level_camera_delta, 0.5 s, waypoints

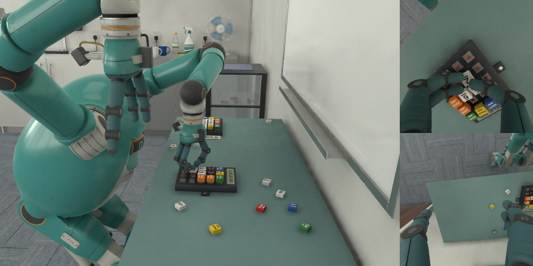R -119 195 553, 0 100 0, 12 0 99, 126, tips 0 -75 146, 12 74 147, -12 74 147. L -18 470 966, 1 100 0, 73 0 68, 7, tips 0 13 129, 12 -11 130, -12 -12 130. Base. Camera 512, 0 35 94, 100 0 0

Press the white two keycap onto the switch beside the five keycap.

Rt500500500i500500500m500500500 L500503501500480500501t500500500i500500500m500500500 B500500500
